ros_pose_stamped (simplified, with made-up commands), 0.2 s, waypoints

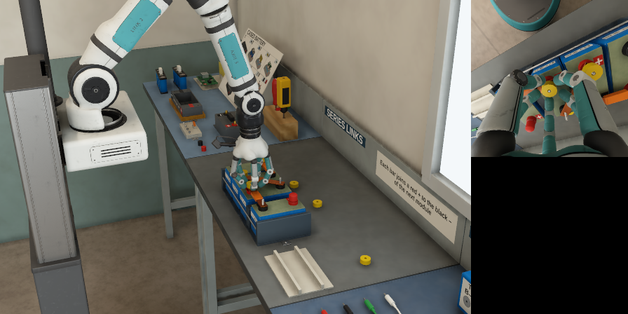R 469 -3 970, 0 0 -100, 99 17 0, 34, tips 0 -24 146, 24 -8 147, 15 20 147, -15 20 147, -23 -7 146. Base. Camera -42 -1555 1858, 26 86 -44, 95 -30 -3
pose: {position: {x: 0.4686, y: -0.0027, z: 0.9704}, orientation: {x: 0.645, y: 0.765, z: -0.001, w: 0.001}}
gripper: {position: 0.0342}
thumb: {thumb_x: 0.0000, thumb_y: -0.0245, thumb_z: 0.1462}
index: {index_x: 0.0236, index_y: -0.0078, index_z: 0.1467}
middle: {middle_x: 0.0151, middle_y: 0.0203, middle_z: 0.1471}
ring: {ring_x: -0.0152, ring_y: 0.0204, ring_z: 0.1470}
little: {little_x: -0.0235, little_y: -0.0072, little_z: 0.1461}
base: {forward: 0.0000, left: 0.0000, turn_left: 0.000}

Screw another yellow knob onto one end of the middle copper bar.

pose: {position: {x: 0.4684, y: -0.0023, z: 0.9707}, orientation: {x: 0.265, y: 0.964, z: -0.001, w: 0.001}}
gripper: {position: 0.0350}
thumb: {thumb_x: 0.0000, thumb_y: -0.0247, thumb_z: 0.1460}
index: {index_x: 0.0234, index_y: -0.0079, index_z: 0.1468}
middle: {middle_x: 0.0149, middle_y: 0.0203, middle_z: 0.1471}
ring: {ring_x: -0.0152, ring_y: 0.0207, ring_z: 0.1462}
little: {little_x: -0.0230, little_y: -0.0078, little_z: 0.1460}
base: {forward: -0.0003, left: 0.0000, turn_left: 0.000}
